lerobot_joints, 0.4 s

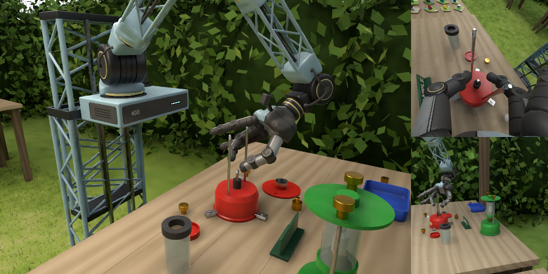R joints 19 51 40 108 -56 93 -101, 566 -68 146, -42 -68 -60, -88 46 9, 32, tips 0 -29 176, 30 125 157, 0 26 178, -30 121 160. Torso joints 569. Camera 876 -686 426, -53 79 -31, 83 56 0
{"j1.pos": 19.3, "j2.pos": 51.2, "j3.pos": 40.2, "j4.pos": 108.1, "j5.pos": -56.4, "j6.pos": 93.1, "j7.pos": -101.1, "grip.pos": 21, "thumb_x.pos": 0.0, "thumb_y.pos": -29.0, "thumb_z.pos": 176.1, "index_x.pos": 30.3, "index_y.pos": 124.8, "index_z.pos": 156.9, "middle_x.pos": 0.0, "middle_y.pos": 26.1, "middle_z.pos": 178.1, "ring_x.pos": -30.3, "ring_y.pos": 120.8, "ring_z.pos": 160.4, "t1.pos": 569.1}

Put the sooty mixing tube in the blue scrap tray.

{"j1.pos": 18.6, "j2.pos": 53.7, "j3.pos": 39.0, "j4.pos": 107.7, "j5.pos": -57.7, "j6.pos": 91.3, "j7.pos": -99.7, "grip.pos": 21, "thumb_x.pos": 0.0, "thumb_y.pos": -28.9, "thumb_z.pos": 176.2, "index_x.pos": 30.3, "index_y.pos": 125.1, "index_z.pos": 157.0, "middle_x.pos": 0.0, "middle_y.pos": 26.2, "middle_z.pos": 178.2, "ring_x.pos": -30.3, "ring_y.pos": 125.2, "ring_z.pos": 156.1, "t1.pos": 569.6}
